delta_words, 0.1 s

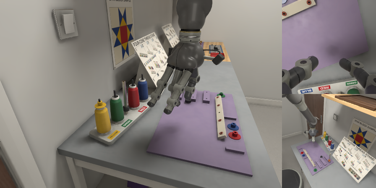R 127 262 503, -4 100 -4, -70 -6 -71, 40, tips 0 -33 176, 30 125 157, 0 31 178, -30 123 159. Base. Camera 404, -2 44 90, 100 4 0

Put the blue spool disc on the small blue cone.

R right 58 down 16 ccw 1 close 1t500500500i500500500m500500500r500502498
